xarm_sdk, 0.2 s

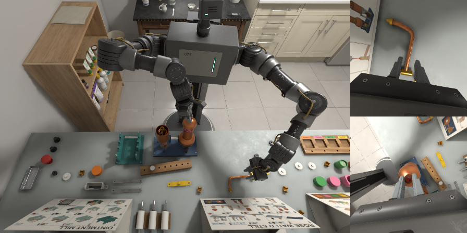R 426 -20 337, 3 25 -97, 99 -13 0, 20. L 577 332 60, 5 -26 -97, -99 -17 0, 32. Base. Camera 911 -42 1090, -54 -6 -84, -12 99 1
right.set_servo_cartesian([426.2, -20.3, 337.2, -180.0, -14.8, 82.3])
right.set_gripper_position(154)
left.set_servo_cartesian([577.2, 332.3, 59.9, -179.8, -15.1, -80.5])
left.set_gripper_position(245)
base.move(0.0, 0.0, 0.0)

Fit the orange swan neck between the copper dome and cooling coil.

right.set_servo_cartesian([424.0, -22.8, 328.1, -180.0, -14.8, 82.3])
right.set_gripper_position(7)
left.set_servo_cartesian([577.3, 332.4, 58.7, -179.8, -15.1, -80.5])
